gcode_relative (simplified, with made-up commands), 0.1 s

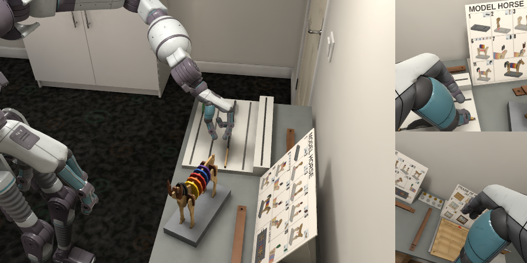R 599 -478 533, 1 0 -100, 100 0 1, 119, tips 21 -14 152, 30 130 154, 6 130 155. L 738 219 129, 14 -42 -90, -95 -30 -1, 5, tips 22 -40 153, 24 -76 155, 9 -55 93. Base. Camera 1032 -919 1152, -24 72 -65, 95 30 -2

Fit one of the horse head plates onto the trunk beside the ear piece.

T2 G91 G1 X3.3 Y3.2 Z-11.0 A-0.1 B0.4 C0.3 S5.4
